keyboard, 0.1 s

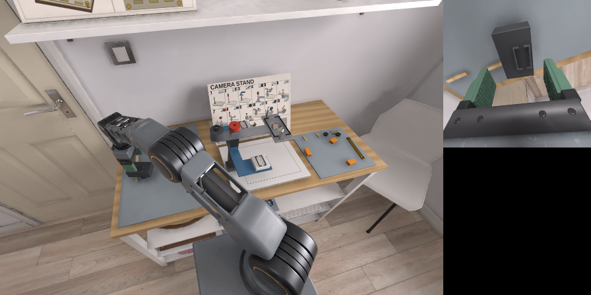R -353 616 450, 0 100 -1, 0 -1 -100, 74. Base. Head -15 50. Camera 737, 0 77 64, 100 0 0

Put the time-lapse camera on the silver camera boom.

-
